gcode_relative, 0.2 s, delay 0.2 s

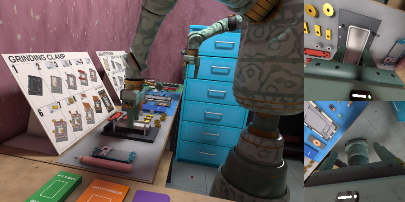R 445 -44 149, 0 0 -100, 0 -100 0, 110. L 294 514 45, -1 0 -100, -54 84 1, 51. Base. Camera -208 950 310, 67 -70 -27, -71 -70 7

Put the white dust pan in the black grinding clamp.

T2 G91 G1 X0.0 Y0.0 Z0.0 A0.0 B0.0 C0.0 S43.2
